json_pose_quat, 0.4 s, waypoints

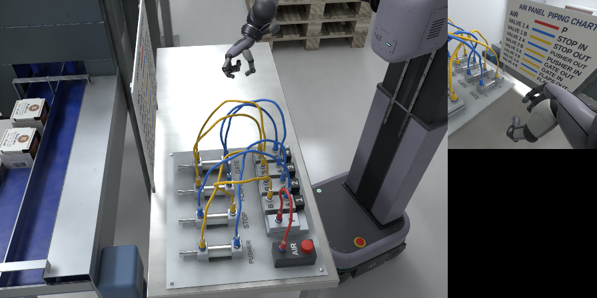R 494 -139 167, 9 49 -87, 98 -17 0, 18, tips 14 18 91, 14 61 92, 6 37 62, -8 34 55. Base. Camera 941 719 893, -29 -62 -73, -91 42 -1
{"arm": {"position": [0.494, -0.139, 0.167], "rotation": [0.167, -0.740, -0.621, -0.198], "gripper": 0.018, "thumb": [0.014, 0.018, 0.091], "index": [0.014, 0.061, 0.092], "middle": [0.006, 0.037, 0.062], "ring": [-0.008, 0.034, 0.055]}, "base": [0.000, 0.000, 0.000]}

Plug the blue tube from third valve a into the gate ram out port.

{"done": true}
